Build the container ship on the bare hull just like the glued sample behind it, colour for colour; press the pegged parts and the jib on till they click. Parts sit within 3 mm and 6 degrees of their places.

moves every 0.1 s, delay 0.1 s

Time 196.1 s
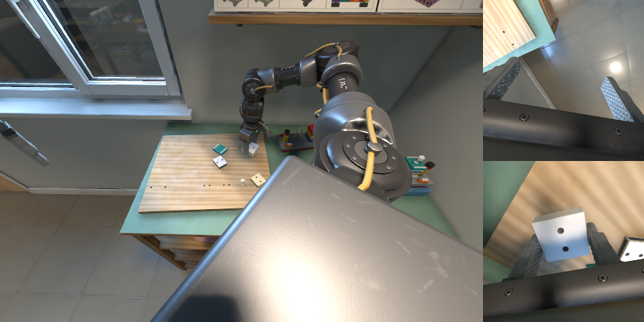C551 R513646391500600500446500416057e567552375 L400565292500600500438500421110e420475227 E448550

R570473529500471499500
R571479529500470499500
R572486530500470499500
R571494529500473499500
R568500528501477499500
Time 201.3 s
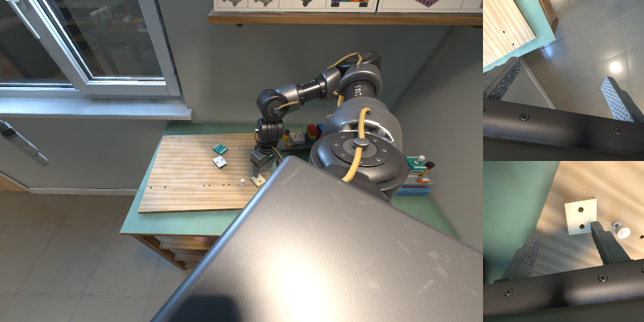C551 R521650359500600500422500437070e578556370 L400565292500600500438500421110e420475227 E448550

R492504489
hold
hold
hold
R500510501500501500494
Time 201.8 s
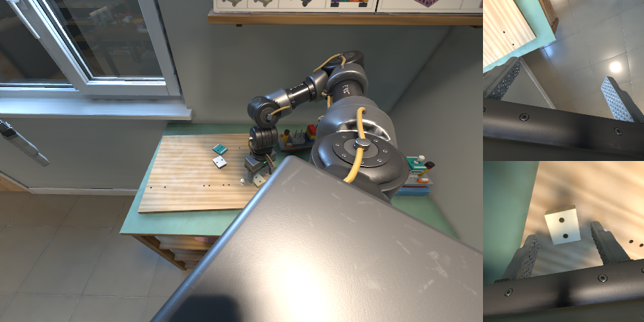C551 R518651355500600500419500441070e569558374 L400565292500600500438500421110e420475227 E448550

R500520501500502500500
R500524501
R500519500
R500511500
hold
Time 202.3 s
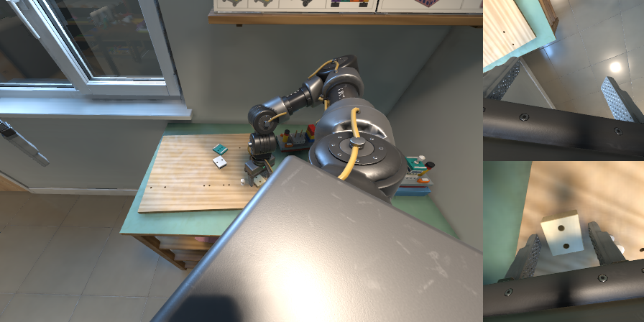C551 R518659355500600500418500443064e568561374 L400565292500600500438500421110e420475227 E448550

hold
hold
hold
R500500500500500500473
hold
hold
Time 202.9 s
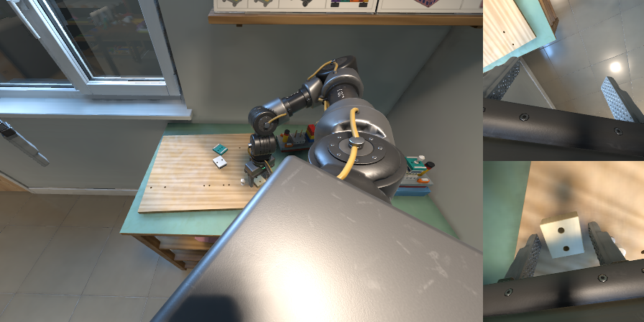C551 R518660355500600500418500442064e568561374 L400565292500600500438500421110e420475227 E448550

hold
hold
hold
R500494500500500500494
R501484501
R505474505500498500500
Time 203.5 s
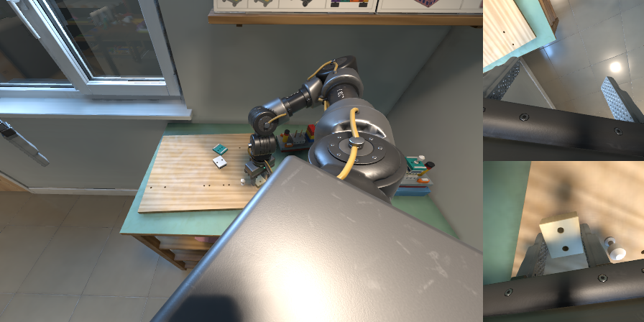C551 R518659355500600500418500442043e568561374 L400565292500600500438500421110e420475227 E448550

R511469512500494500500
R521470525500488500500
R533474539500482500500
R543478549500475500500
R547480554500470500500
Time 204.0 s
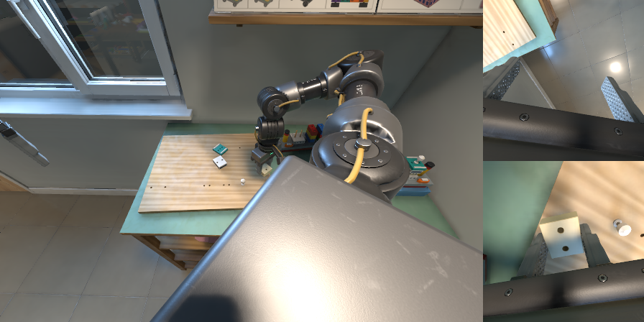C550 R525647364500600500427500432043e581555369 L400565292500600500438500421110e420475227 E448550

R548480555500466500500
R548480555501465500500
R548481556501464500500e517498486
R548483556501465499500e508500493
R547489555501468499500e500501499
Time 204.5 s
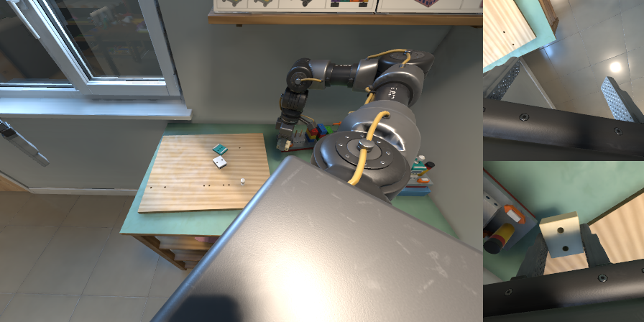C551 R547637389499600499471499404043e596552359 L400565292500600500438500421110e420475227 E448550

R546495553501473499500e493500505
R540501547501479499500e490500509
R530505536501486499500
R518505522501491499500
R508503511
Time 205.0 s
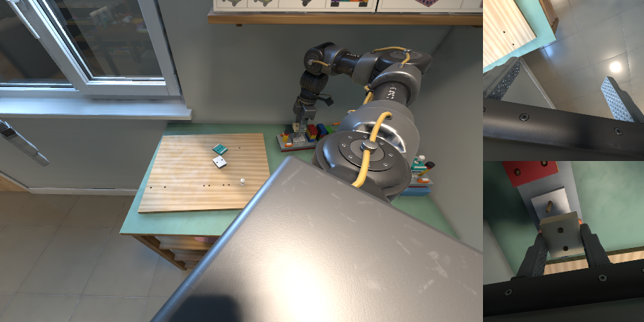C551 R565635410499600499508499400043e594552360 L400565292500600500438500421110e420475227 E448550

hold
hold
hold
R499506499
R498511499
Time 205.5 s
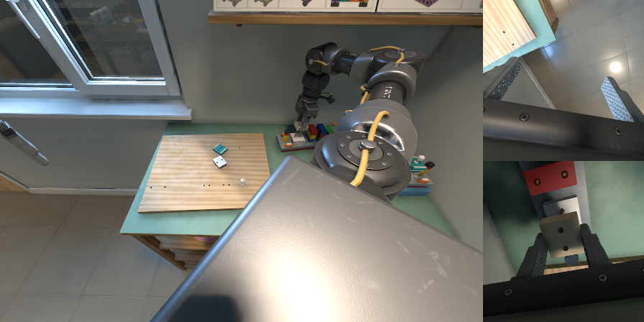C551 R569636414500600500514500401043e593552362 L400565292500600500438500421110e420475227 E448550

R498513499
R499513500
R500518499
R500524499
R500525500
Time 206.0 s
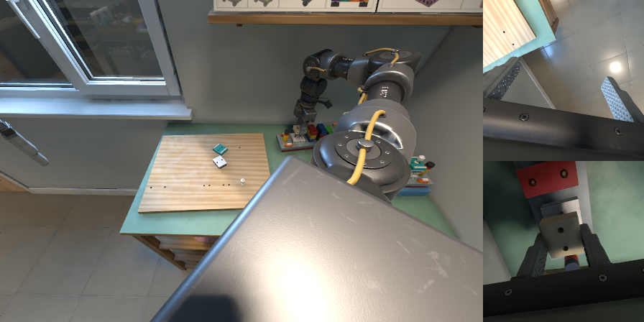C551 R569641414500600499514499401043e592553362 L400565292500600500438500421110e420475227 E448550

R500521500
R500512500
hold
hold
R500500500500500500533
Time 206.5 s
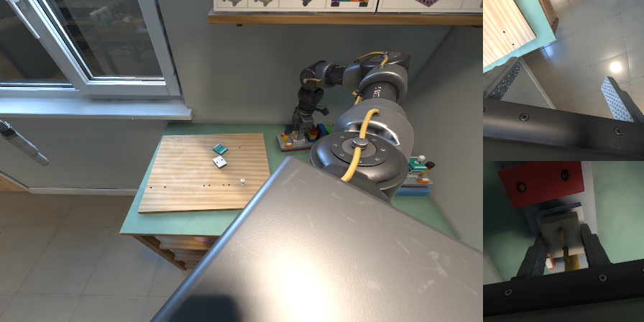C551 R568650414500600500514500401043e590554363 L400565292500600500438500421110e420475227 E448550

R500500500
hold
hold
hold
hold
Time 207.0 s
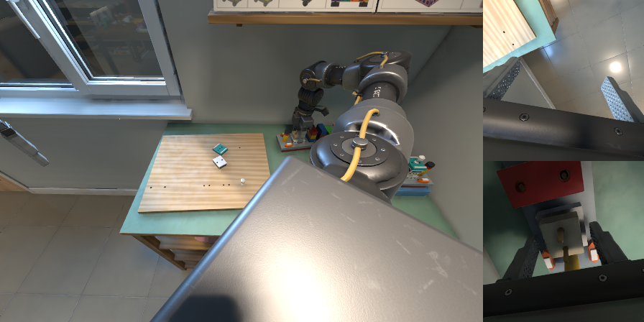C551 R568650414500600500514500401074e590554363 L400565292500600500438500421110e420475227 E448550

R500498500
R500489500
R499478500
R497466498
R492461496500499500500
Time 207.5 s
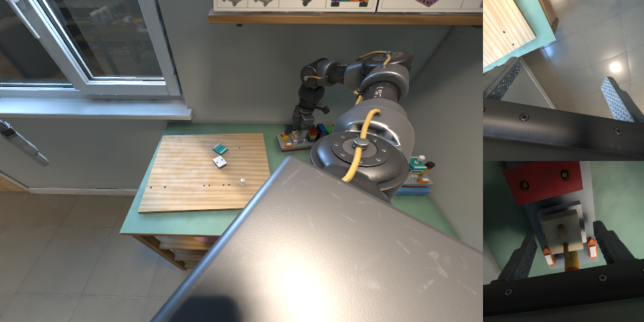C551 R568647414500600500514500401076e591553363 L400565292500600500438500421110e420475227 E448550

R478468491501498502500
R463481487501496504500
R445492481501494507500
R434497477500491509500
R428502473500489508500
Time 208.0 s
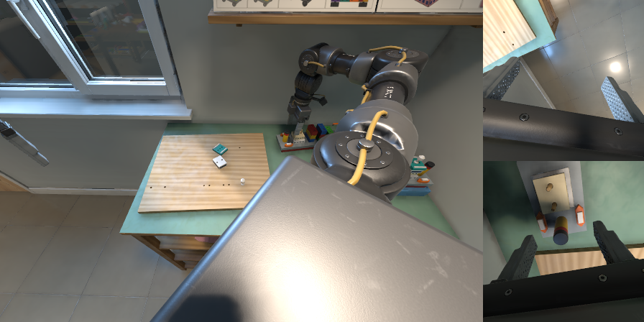C550 R556635410495600501518502402076e593552361 L400565292500600500438500421110e420475227 E448550

R427507472499488505500
R427512471499487503500
R428516473499487501500e458504525
R429518472499487498500e448503526
R431519474500487496500e437503527
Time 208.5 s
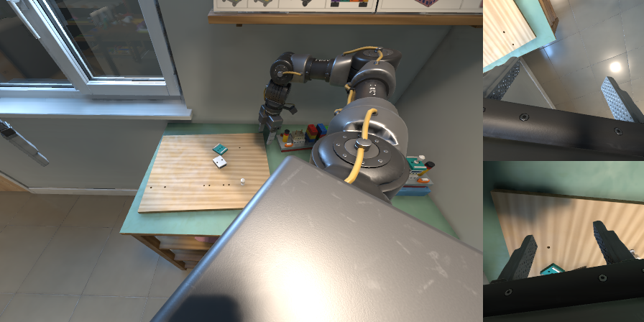C550 R526637399488599499534504406076e581553369 L400565292500600500438500421110e420475227 E448550

R432519473501488494500
R433519473501489494500
R435518474502490494500
R439516477502492495500
R451513481502494497500
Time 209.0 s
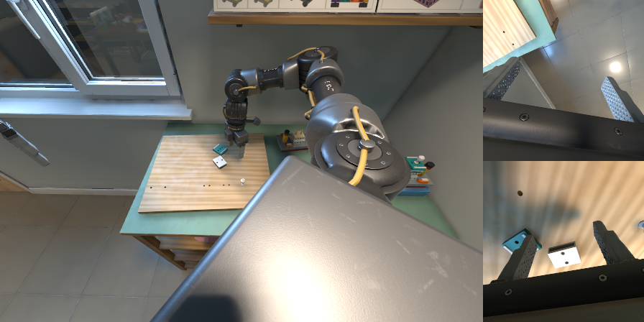C551 R491647385497600498553500415076e549557379 L400565292500600500438500421110e420475227 E448550

R465509487501496499500
R482505493
hold
R500500499
hold
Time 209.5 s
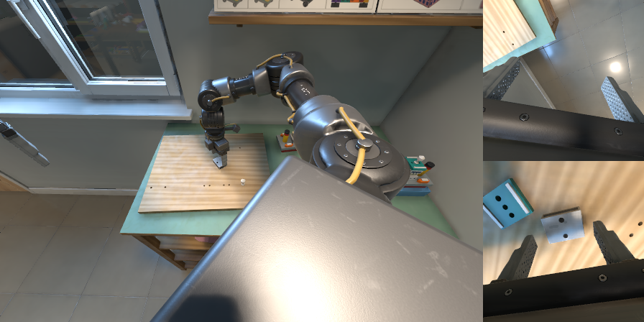C551 R476652380500600500558500419076e532560379 L400565292500600500438500421110e420475227 E448550

hold
R500509500
R499519500
R500523500e493508499
R500519500e495507499
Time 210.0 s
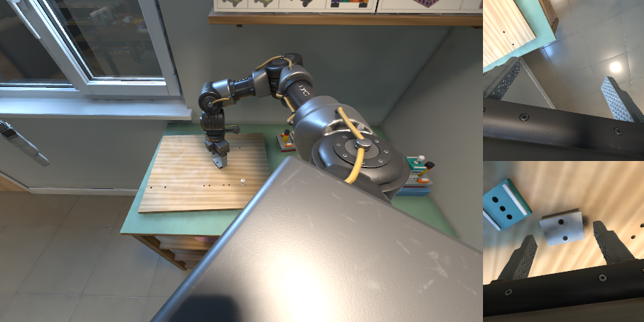C550 R476654380500600500558500419076e532562379 L400565292500600500438500421110e420475227 E448550

R500510500
hold
R500500500
hold
hold
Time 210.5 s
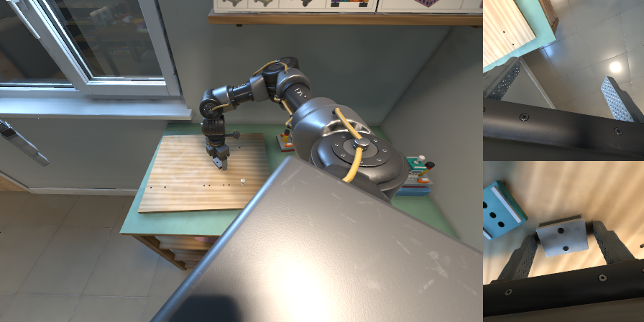C551 R476659379500600500558500419076e531564379 L400565292500600500438500421110e420475227 E448550

R500500500500500500473
hold
hold
hold
hold
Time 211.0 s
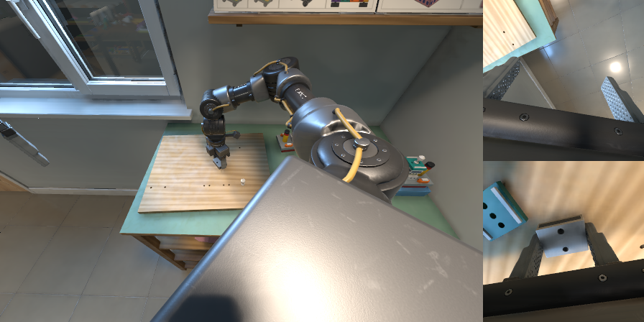C551 R476660380500600500558500419055e531564379 L400565292500600500438500421110e420475227 E448550

hold
R500493500500500500494
R500482500
R507473503500501500500
R519469507500502500500
R537472514500505499500
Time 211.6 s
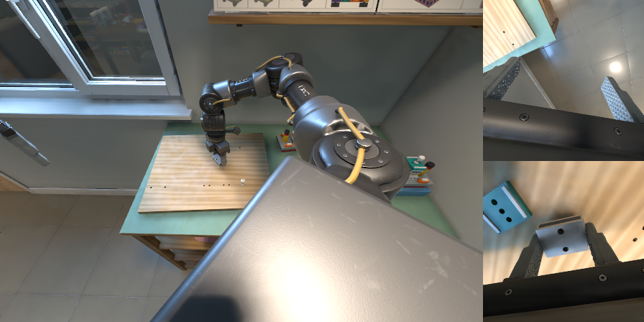C551 R478653380500600500558500418055e533561379 L400565292500600500438500421110e420475227 E448550

R554477520500507500500
R566482525500509500500
R573483527500511500500
R573483527500512500500
R574482527500513499500
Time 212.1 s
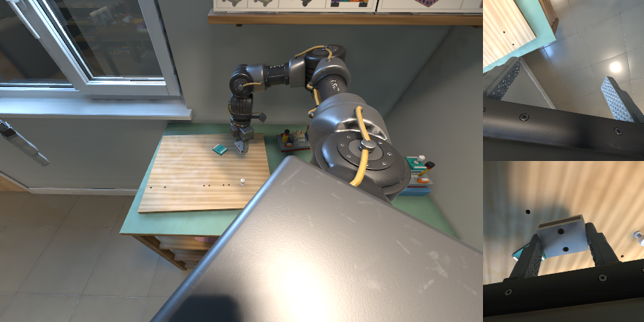C551 R504643390499600500546500411055e557555377 L400565292500600500438500421110e420475227 E448550

R573483526500513499500
R573483527500514499500
R573485527500513500500
R574489528500512500500
R573495527500511500500
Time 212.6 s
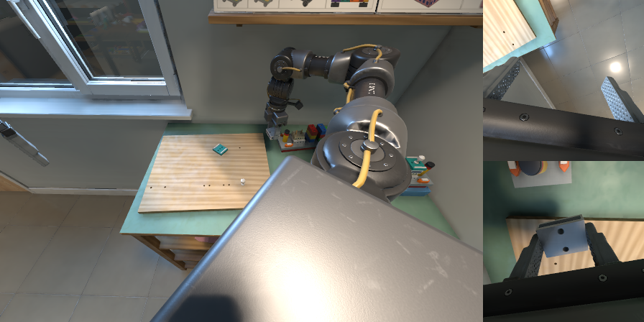C551 R535636402500600500529500404055e582552368 L400565292500600500438500421110e420475227 E448550

R570499526500510499500
R561502523500508499500
R547505518501505499500
R529505511501503499500
R513503505
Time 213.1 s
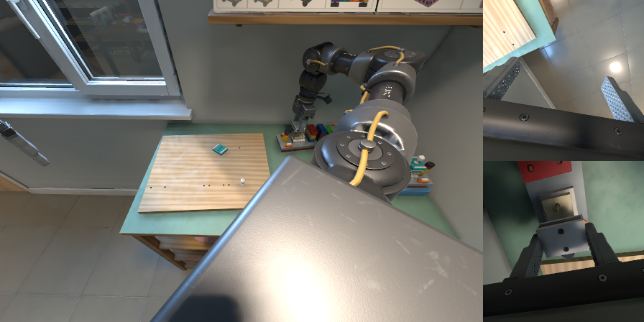C551 R567636413499600499514500401055e592552362 L400565292500600500438500421110e420475227 E448550

hold
hold
hold
hold
R499506500
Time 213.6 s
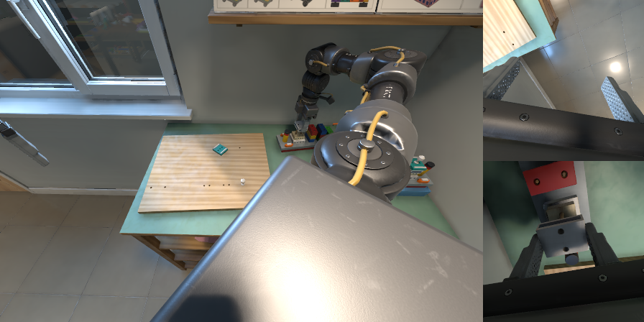C551 R569636414500600500513500401055e593552361 L400565292500600500438500421110e420475227 E448550

R499512499500499500500
R499515499
R499514499
R500515500
R499517500
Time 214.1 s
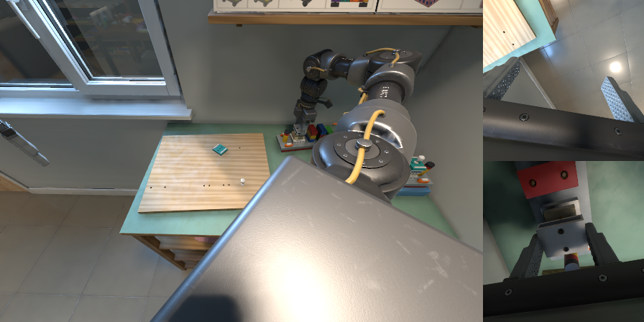C551 R569642414500600500514500401055e592553362 L400565292500600500438500421110e420475227 E448550

R499512500
hold
hold
R500500500500500500523
hold
hold
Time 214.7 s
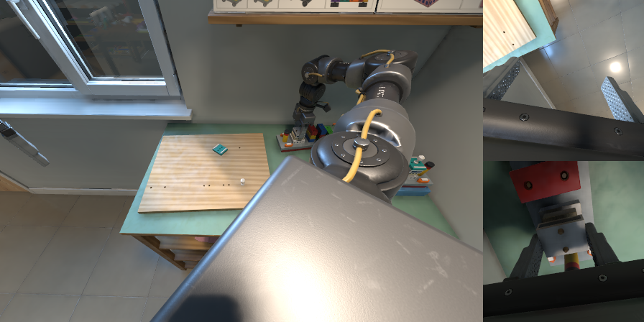C551 R569645414500600500514500401055e591553363 L400565292500600500438500421110e420475227 E448550

hold
hold
hold
R500498499
R499488499
R497478500
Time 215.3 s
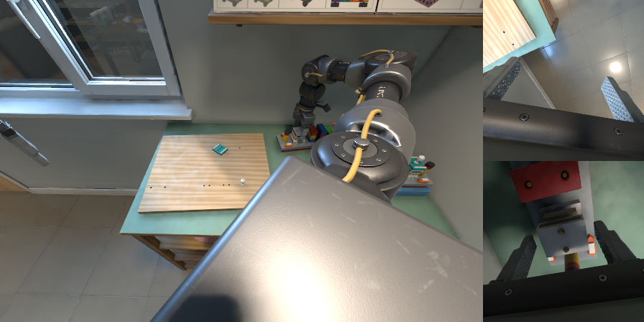C551 R569645414500600500514500401078e591553363 L400565292500600500438500421110e420475227 E448550

R489472499500498501500
R477474497500496502500
R457482494501493504500
R438491491501489507500
R425498489501485508500
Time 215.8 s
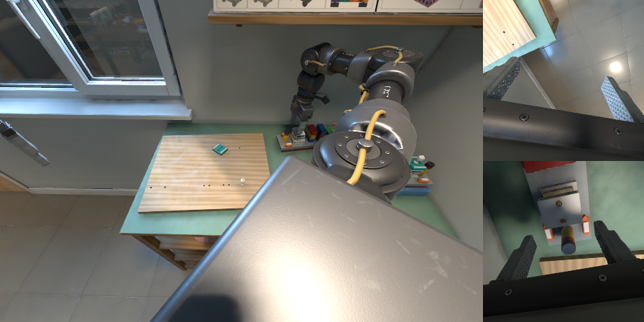C550 R561635413498600500518501402078e591552363 L400565292500600500438500421110e420475227 E448550

R421502489500482508500
R421509488500481505500
R422515488500480503500
R424520488500479499500e444507525
R425521489501479497500
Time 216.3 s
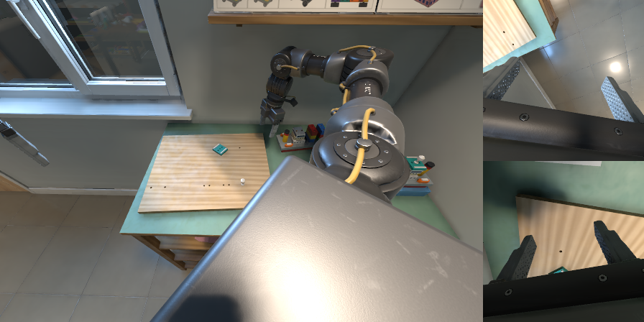C551 R526637408488599499544504411078e578554370 L400565292500600500438500421110e420475227 E448550

R425522489502479495500
R426523489502481494500
R429522489502483494500e420507511
R434520490502486495500e423503505
R447515493502490497500
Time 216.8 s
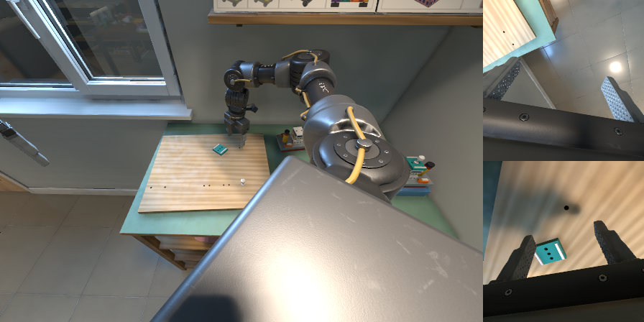C551 R491648403497600498571501429078e544559379 L400565292500600500438500421110e420475227 E448550

R462511494502494498500
R480506497
hold
hold
hold
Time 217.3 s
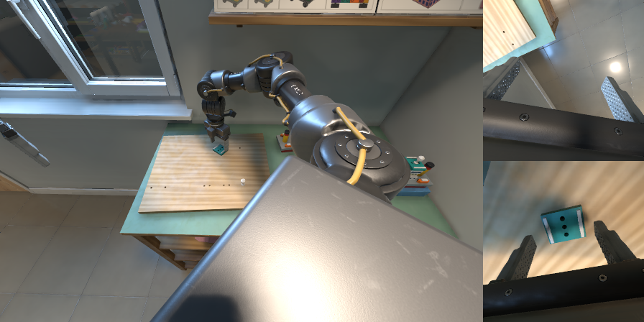C551 R475653401500600500577500437078e526560379 L400566292500600500438500421110e420475227 E448550

hold
R500508499
R500517498
R501521499
R500517500
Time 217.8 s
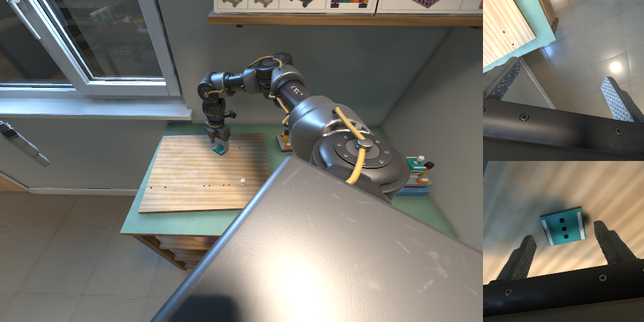C550 R475656401500600500577500437078e525562379 L400566292500600500438500421110e420476227 E448550

R500510500
hold
hold
hold
hold
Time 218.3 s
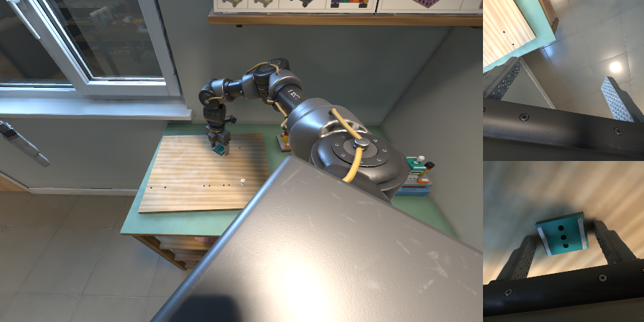C551 R475660400500600500577500437078e524564378 L400566292500600500438500421110e420475227 E448550

R500500500500500500473
hold
hold
hold
R500499500
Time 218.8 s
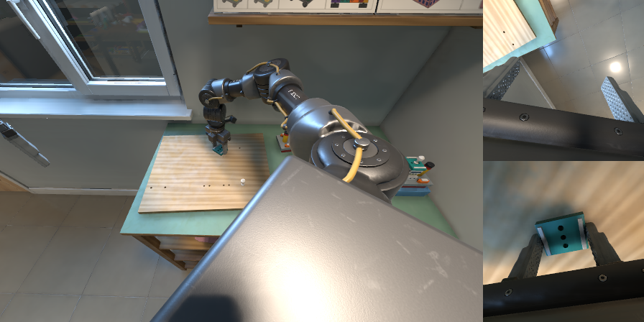C551 R475661400500600500577500437057e524564378 L400566292500600500438500421110e420475227 E448550

hold
R500494500500500500494
R501483500
R507474501500501500500
R518469502500503500500
R536471505500506500500e537481505
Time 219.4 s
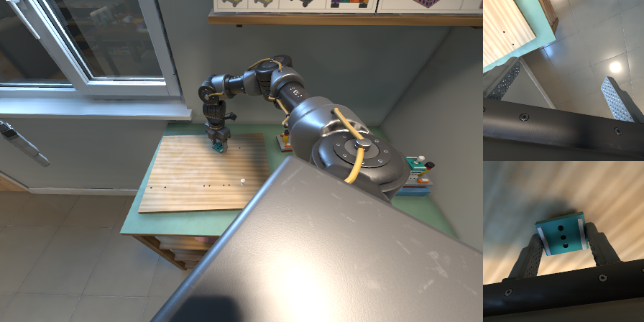C551 R475655401500600500577500436057e526562379 L400566292500600500438500421110e420475227 E448550

R554476508499510500500e550479503
R568480510499514500500e561481499
R574482510499517500500
R574482510500519500500
R574482511500520500500
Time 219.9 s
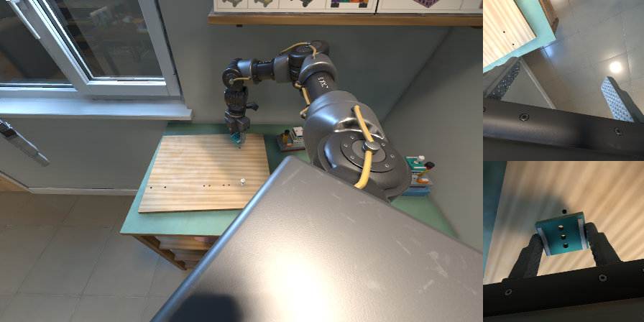C551 R500644404500600500565500424057e550553379 L400566292500600500438500421110e420475227 E448550

R574482511500521500500
R575482511500521500500
R575485510500520499500
R576490511500519499500
R574496511500517499500
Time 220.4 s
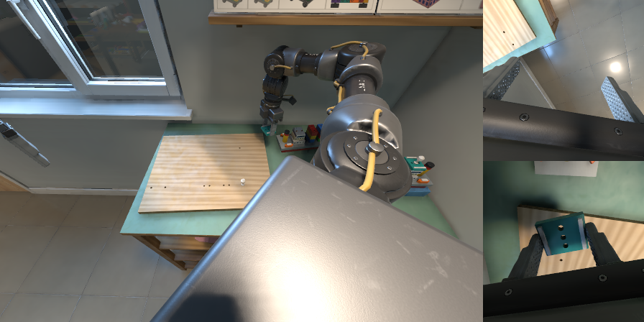C551 R535636409499600500537500407057e578552370 L400566292500600500438500421110e420476227 E448550

R572500510500515500500
R561503509500511500500
R546505507500508500500
R528504505
R513502502500502499500
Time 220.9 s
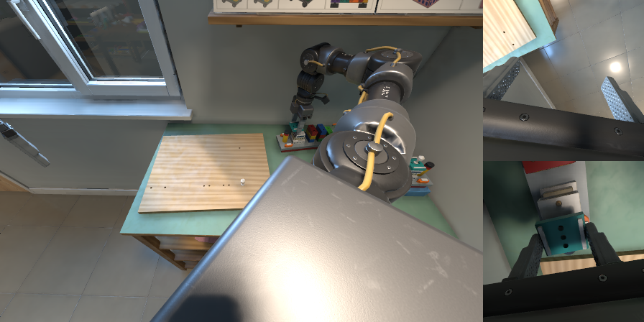C551 R565636414499600500515500401057e591552362 L400566292500600500438500421110e419476227 E448550

hold
R500500499
hold
R500501499
R500505499
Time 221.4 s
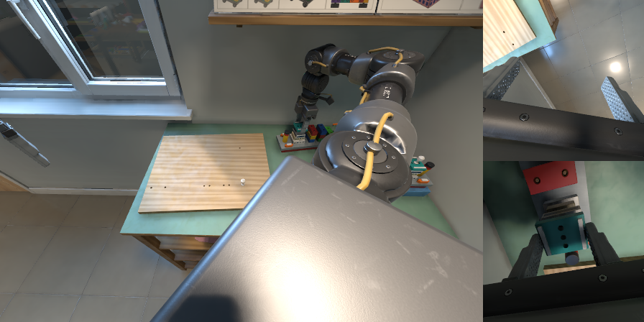C551 R569637414500600500514500401057e593552362 L400566292500600500438500421110e420475227 E448550

R499510498
R499512499
R499511499
R500507500
hold
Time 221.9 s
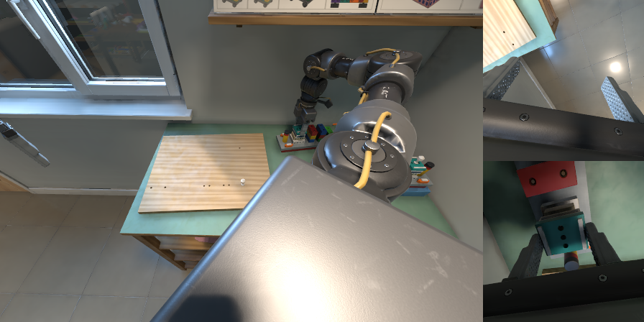C551 R569640414500600499514499401057e592553362 L400566292500600500438500421110e420475227 E448550

hold
R500500500500500500513
hold
hold
hold
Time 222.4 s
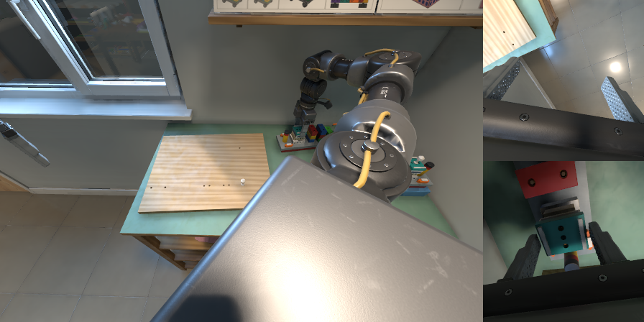C551 R569642414500600500514500401070e592553362 L400566292500600500438500421110e420476227 E448550

R500498499
R499489499
R497480497
R490477491501500501500
R481480482501500502500
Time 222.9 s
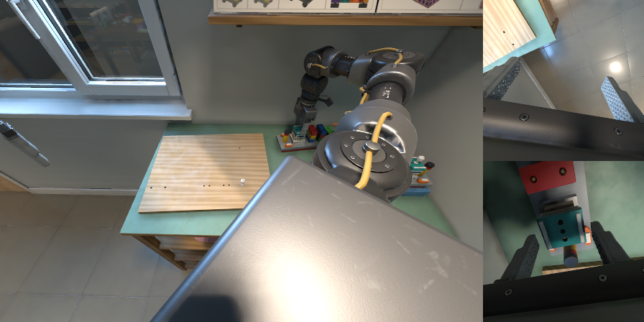C551 R568637413500600500514500401070e593553361 L400566292500600500438500421110e420475227 E448550

R467488470501500506500
R455494461501500509500
R448502453500500510500
R444507450499500509500
R444512448498500506500
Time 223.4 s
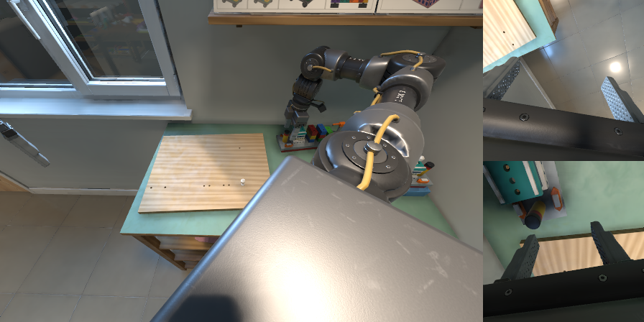C551 R550633398490599502513503401070e599552356 L400566292500600500438500421110e420476227 E448550

R445514449497500503500
R446517449497500498500
R446517449498500495500
R447517449499499493500
R448516449499499493500
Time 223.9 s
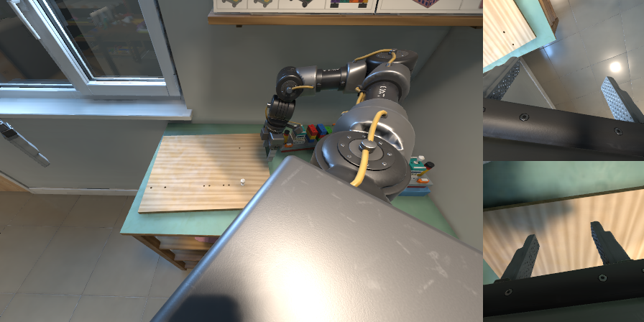C551 R525640374491600500513501401070e590553363 L400566292500600500438500421110e420475227 E448550

R451515452500500493500e427509534
R455514456500500494500e423510527
R464511466e434504518
R474508475500500498500e452501511
R487504487e475499505
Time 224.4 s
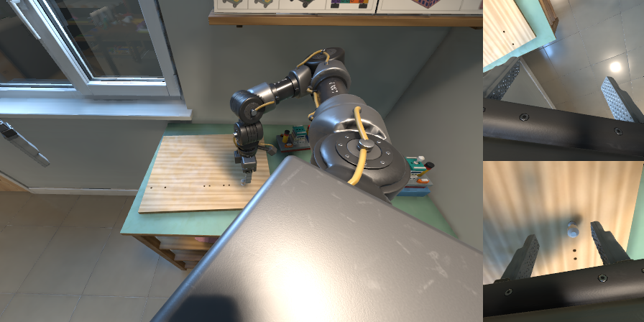C551 R505647355500600500514500401070e558557377 L400566292500600500438500421110e420475227 E448550

R495501494e489499502
hold
hold
hold
R500508500500500500468
